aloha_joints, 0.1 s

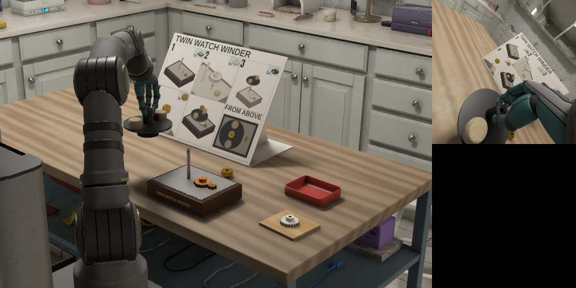R joints -53 24 -14 74 -11 49 28, 479 356 178, 0 -1 -100, 95 32 0, 16, tips 13 25 104, 21 52 105, 5 53 105. Torso joints 475. Base. Camera -614 -857 732, 69 62 -37, 67 -74 0
[-0.933, 0.418, -0.237, 1.286, -0.200, 0.864, 0.497, 0.19, 0.013, 0.025, 0.104, 0.021, 0.052, 0.105, 0.005, 0.053, 0.105, 0.475, 0.000, 0.000, 0.000]

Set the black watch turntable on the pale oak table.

[-0.980, 0.532, -0.256, 1.311, -0.225, 0.740, 0.591, 0.01, 0.015, 0.044, 0.098, 0.019, 0.042, 0.101, 0.005, 0.043, 0.101, 0.475, 0.000, 0.000, 0.000]
